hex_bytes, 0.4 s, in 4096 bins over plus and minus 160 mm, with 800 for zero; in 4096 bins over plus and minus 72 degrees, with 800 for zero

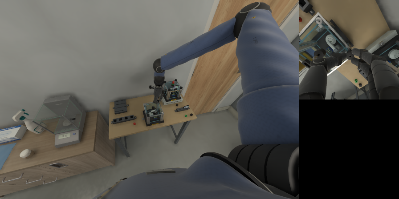R 73 694 604, 3 100 5, 49 -6 87, 12, tips 0 -18 176, 15 17 178, -15 16 177. Base. Head -14 48. Camera 858, 0 75 66, 100 0 0

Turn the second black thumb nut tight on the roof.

81F80A8087FC7C0C72FFF8008407DA8007C47DC8007CE7E7800800800800800
